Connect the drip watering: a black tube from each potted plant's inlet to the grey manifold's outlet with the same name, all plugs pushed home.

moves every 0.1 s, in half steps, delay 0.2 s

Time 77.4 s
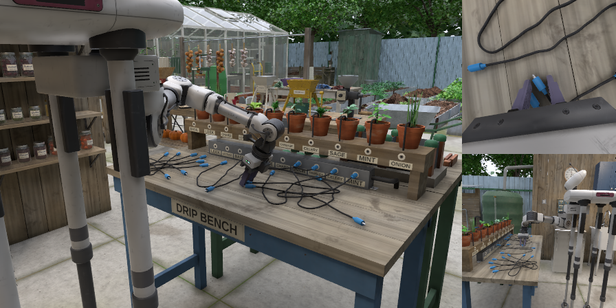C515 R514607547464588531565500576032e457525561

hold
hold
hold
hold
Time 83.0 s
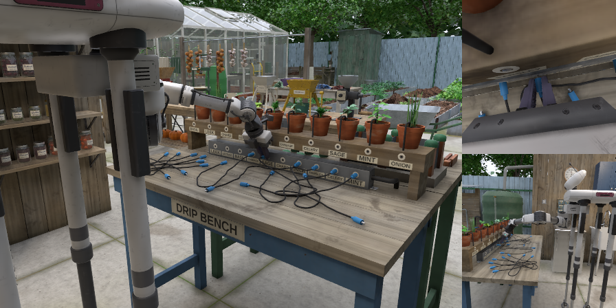C515 R537597595533587536575499434013e432522561

R504500512
R500498504
R498498504
hold
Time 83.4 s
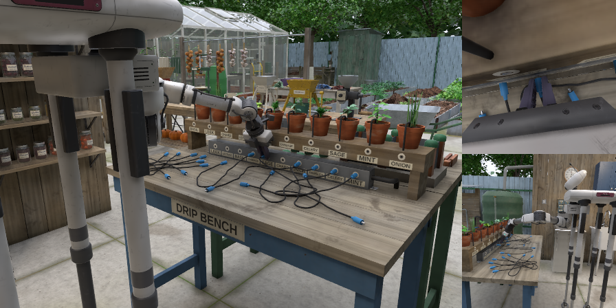C515 R537597595531588535575500434013e432522561

hold
R500498504502498500519
hold
R500498504502500500500
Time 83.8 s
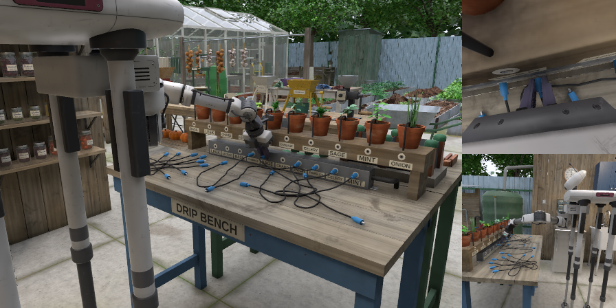C515 R537597595532587536575500434013e432523561

hold
hold
hold
hold
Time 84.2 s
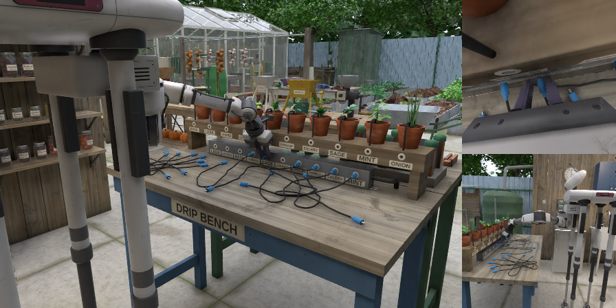C515 R537597596532587537575500434031e432523561

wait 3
R496500494
R494502490
R492502490502502498500
R494504490
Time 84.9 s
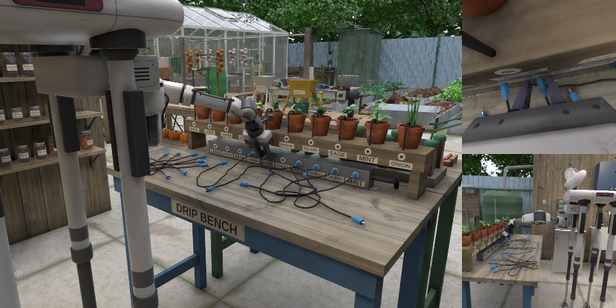C515 R537597595532587537575500434032e431522560

hold
R498500498
hold
R500500500500500500469
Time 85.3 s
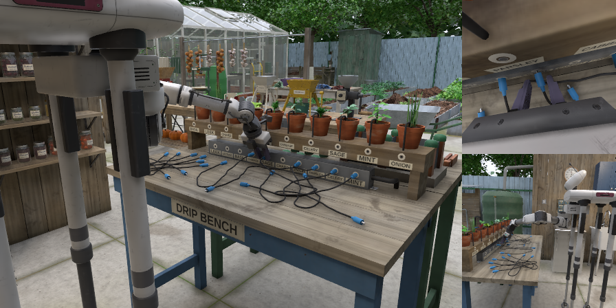C515 R536597594533587537575500433032e430523560

hold
hold
hold
hold
hold
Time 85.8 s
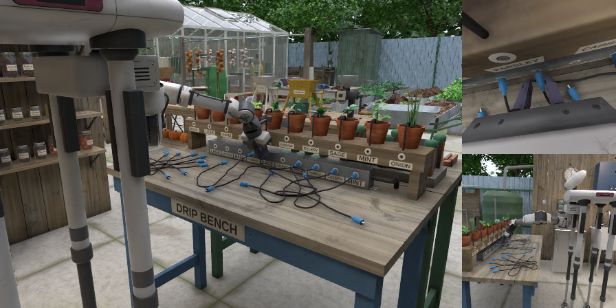C515 R536597593533587537575500433022e429523560

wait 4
R508500510
R515500518e518502503
R523500525e522500503
R527500531
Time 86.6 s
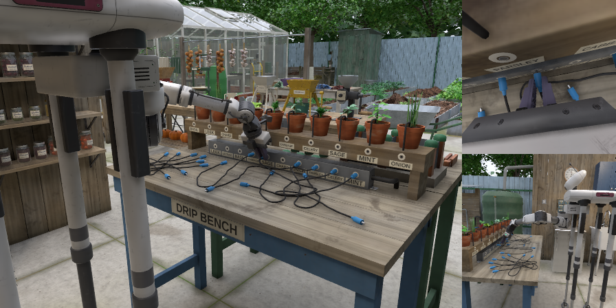C515 R536597594533587537575500434013e430523560

R525502531
R523504527
R519500523
R517498522
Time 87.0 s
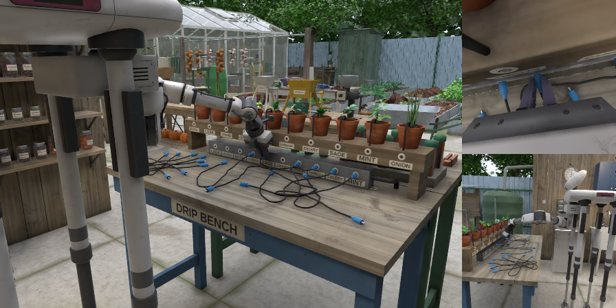C515 R537597595531589535575500434013e433522561

R508498510
R498498500
R498498496
R498498496
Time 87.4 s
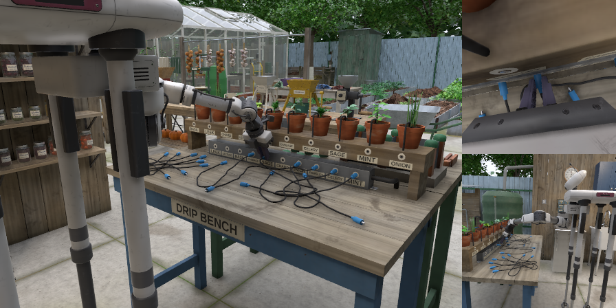C515 R537597595531588536574500433013e432523561

hold
hold
R498498496500500500519
hold
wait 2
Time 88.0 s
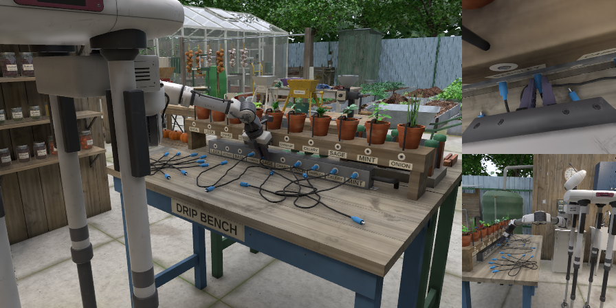C515 R537597595533586538575500433013e431523560

hold
hold
hold
hold
R496494496500500500489
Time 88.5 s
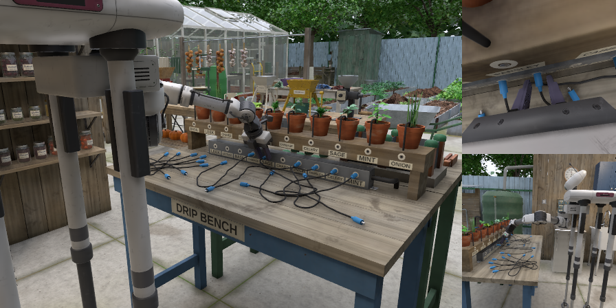C515 R537597595533587537575500433032e430523560

R492488490
R487478478500498500500
R489470466500494500500e492470492
R502472446500486500500e510466494
R518480429498478500500e536472499
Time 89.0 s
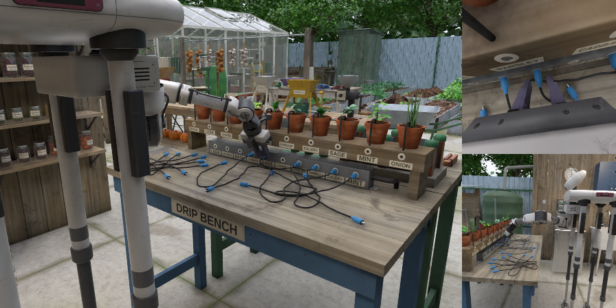C515 R535595592533586538575500434030e428521560

R539492413498470500500e570482504
R555498402498462500500e602490505
R567502398498458500500e626496500
R573500402498458500500e636502492
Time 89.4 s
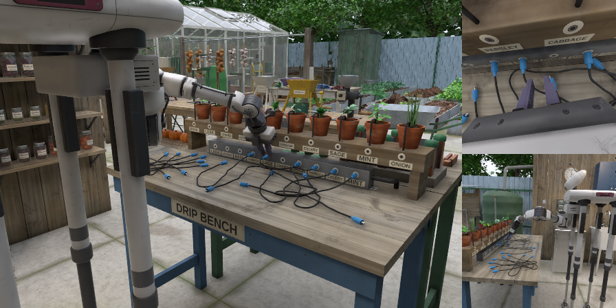C515 R537590581528587541583500444021e436515559

R577502410498458500500e642510482
R582504420498458500500e639516472
R584504435498460500500e629520464
R581504450498466500500e611522461
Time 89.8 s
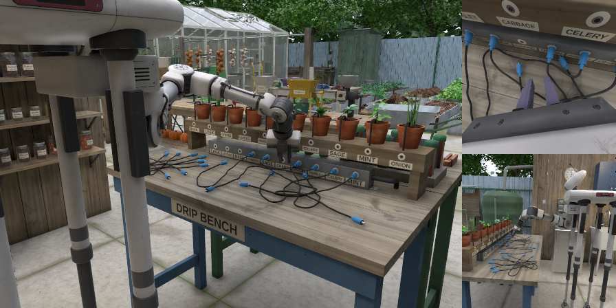C515 R553590557512587547597500475021e464515558

R561504468500476500500
R540502483500486500500
R518500493
R506500500
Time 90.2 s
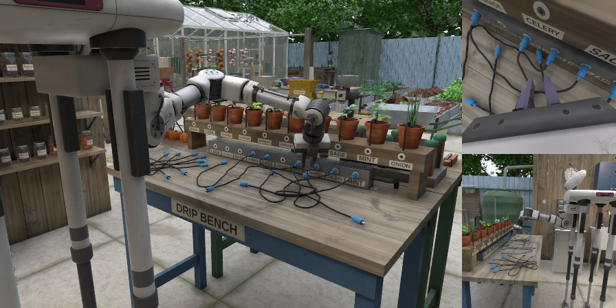C515 R570591545500588548600501500021e488520549

R500500500500500498500
R500500500
hold
hold
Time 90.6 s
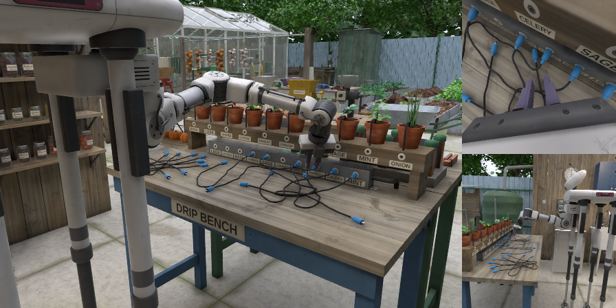C515 R572591545499588548600500503021e490521548

R498514508
R496528514
R493542520
R493548522e496520506
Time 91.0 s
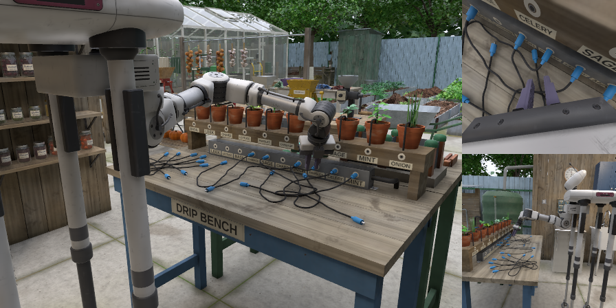C515 R572593546499588548600500503021e490521549

R494548516e498518504
R498542508
R500532504
R500522502
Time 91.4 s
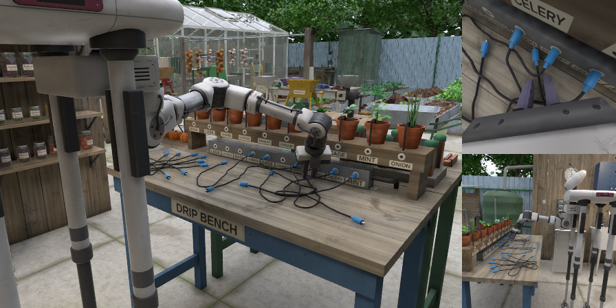C515 R571603549499588548600500503021e489526550

hold
R500502500
R500502500500500500497
hold
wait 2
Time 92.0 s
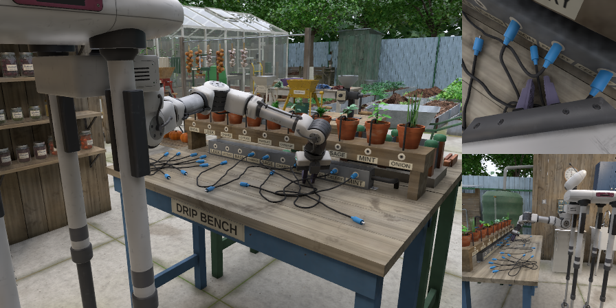C515 R571607550499588548600500503021e490529550

R502502500500500500497
hold
R502502500500500500497
hold
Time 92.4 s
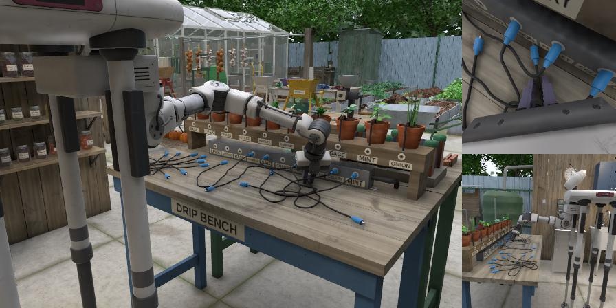C515 R570607550499588548600500503015e490529550

R502502500500500500497
hold
R502502500500500498497
hold
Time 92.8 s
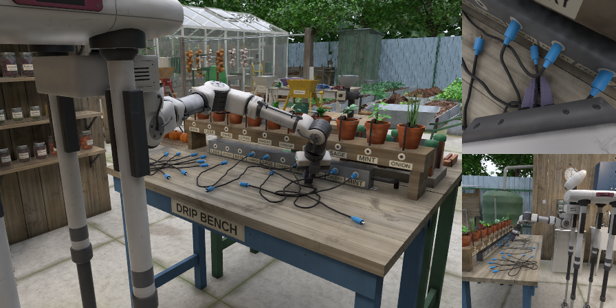C515 R570607550498588548600501503008e490529550

hold
hold
R500496500
R500490498500502500508
